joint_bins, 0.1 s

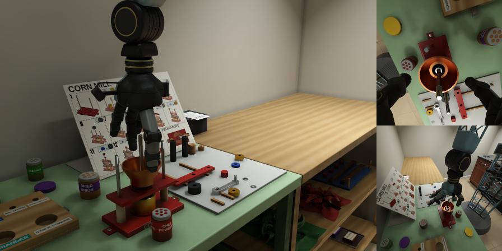R joints 9 53 2 105 -3 20 36, 695 -80 162, 2 1 -100, 75 -66 1, 107, tips 0 -68 176, 30 124 157, 0 62 178, -30 124 158. Torso joints 809. Camera 320 546 431, 37 -89 -28, -92 -38 -1

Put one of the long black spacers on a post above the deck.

128 124 128 130 128 130 128 164 128 131 128 128 128 128 128 125 128 128 128 128 128
